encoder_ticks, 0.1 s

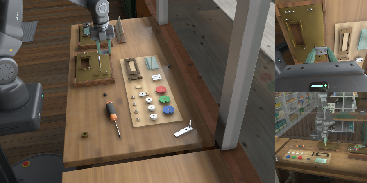R joints -31 34 92 -1 54 -58, 490 181 109, 0 -1 -100, 100 -1 0, 39. Torso joints 503. Base. Camera 480 -1080 815, 10 79 -61, 99 -16 -4
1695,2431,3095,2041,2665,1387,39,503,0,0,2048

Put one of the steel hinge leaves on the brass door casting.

1616,2421,3112,2046,2659,1463,33,503,0,0,2048
